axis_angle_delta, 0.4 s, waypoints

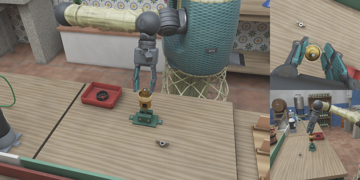R 599 -386 188, 36 -11 -92, -29 -96 0, 46. Camera 1334 -431 754, -79 1 -62, 5 100 -4

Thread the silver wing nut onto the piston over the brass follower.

position: 4.5 1.9 0.9; rotation: -0.12 0.28 0.95 15.6; gripper: 6.0
